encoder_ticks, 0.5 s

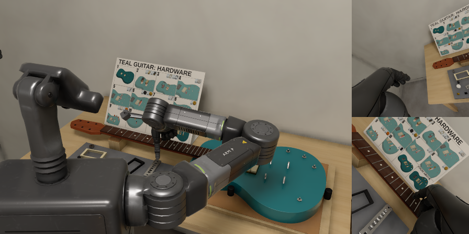R joints 94 52 -82 124 56 -90 79, 474 -192 109, 1 0 -100, 99 -16 1, 71, tips 15 -12 123, 16 105 124, 7 44 74, -10 40 66, -22 39 59. L joints 137 51 -67 95 95 -115 46, 389 269 460, 1 -1 -100, -100 0 -1, 96, tips 15 12 123, 21 -106 124, 4 -106 125, -13 -107 122, -28 -104 102. Torso joints 231. Base. Camera -529 -263 817, 86 2 -51, 1 -100 -2
3114,2640,1117,3461,2682,1024,2952,71,15,-12,123,16,105,124,7,44,74,-10,40,66,-22,39,59,3605,2628,1285,3128,3132,737,2570,96,15,12,123,21,-106,124,4,-106,125,-13,-107,122,-28,-104,102,231,0,0,2048

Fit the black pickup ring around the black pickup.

3156,2385,1051,3330,2703,837,3279,71,16,-12,123,16,105,124,7,44,74,-10,40,66,-21,39,60,3603,2629,1285,3129,3132,738,2571,96,15,12,123,21,-106,124,4,-106,125,-13,-107,122,-28,-104,102,232,0,0,2048
